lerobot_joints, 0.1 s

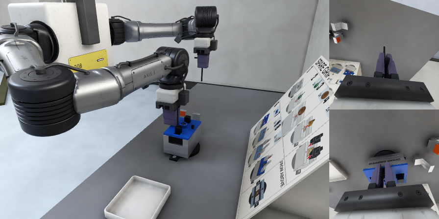R joints 81 35 -85 112 83 -93 79, 467 -116 88, 0 -1 -100, 4 100 -1, 8. L joints 87 46 -76 114 93 -102 68, 470 200 186, 0 0 -100, 0 100 0, 5. Torso joints 288. Base. Camera 701 -684 390, -38 83 -40, 91 41 -2
{"right_j1.pos": 81.0, "right_j2.pos": 35.0, "right_j3.pos": -84.6, "right_j4.pos": 112.2, "right_j5.pos": 83.1, "right_j6.pos": -93.2, "right_j7.pos": 78.7, "right_grip.pos": 9, "left_j1.pos": 87.4, "left_j2.pos": 46.2, "left_j3.pos": -76.0, "left_j4.pos": 114.0, "left_j5.pos": 93.2, "left_j6.pos": -101.7, "left_j7.pos": 68.1, "left_grip.pos": 5, "t1.pos": 287.5, "forward.pos": 0.0, "left.pos": 0.0, "turn_left.pos": 0.0}

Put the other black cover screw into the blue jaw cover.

{"right_j1.pos": 80.9, "right_j2.pos": 35.0, "right_j3.pos": -84.6, "right_j4.pos": 112.2, "right_j5.pos": 83.0, "right_j6.pos": -93.2, "right_j7.pos": 78.7, "right_grip.pos": 21, "left_j1.pos": 87.5, "left_j2.pos": 46.2, "left_j3.pos": -76.0, "left_j4.pos": 114.0, "left_j5.pos": 93.2, "left_j6.pos": -101.7, "left_j7.pos": 68.1, "left_grip.pos": 0, "t1.pos": 287.5, "forward.pos": 0.0, "left.pos": 0.0, "turn_left.pos": 0.0}
